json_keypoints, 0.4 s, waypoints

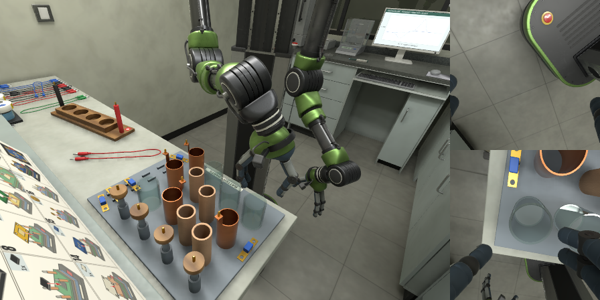R 510 168 980, 0 -1 -100, -5 -100 1, 65, tips 0 -42 146, 12 40 147, -12 40 147. L 166 316 674, -11 -10 -99, -69 -71 15, 126, tips 0 75 145, 12 -74 147, -12 -74 147. Base. Camera 915 205 1337, -79 -26 -56, -35 93 6
{"right": {"points": [510.1, 169.4, 1100.5, 512.4, 210.7, 980.1, 508.3, 125.9, 980.8], "thumb": [0.0, -41.6, 145.6], "index": [11.5, 40.4, 146.6], "middle": [-11.5, 40.4, 146.6]}, "left": {"points": [179.6, 327.3, 792.2, 115.6, 264.0, 684.3, 216.9, 367.0, 662.7], "thumb": [0.0, 75.2, 145.4], "index": [11.5, -74.1, 146.5], "middle": [-11.5, -74.1, 146.5]}, "base": [0.0, 0.0, 0.000]}

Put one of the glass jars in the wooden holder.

{"right": {"points": [522.2, 160.0, 1087.0, 500.7, 197.4, 967.1, 542.7, 123.0, 966.8], "thumb": [0.0, -41.9, 145.6], "index": [11.5, 40.2, 146.7], "middle": [-11.5, 40.2, 146.7]}, "left": {"points": [179.3, 327.2, 792.3, 115.4, 264.0, 684.3, 216.8, 367.0, 662.9]}}
